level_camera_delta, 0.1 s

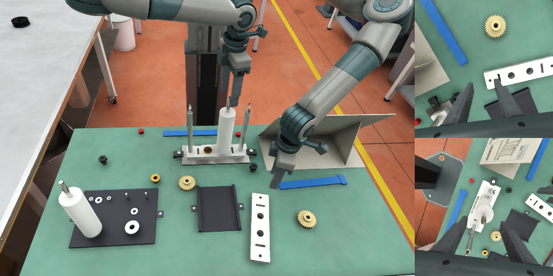R 90 533 673, 0 100 0, 32 0 -95, 71. L 245 717 480, 0 100 0, -23 0 -97, 46. Base. Camera 1602, 3 74 67, 100 -4 0

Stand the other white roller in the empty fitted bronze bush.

R480454483500502500500 L495501487499475500500 B500500500
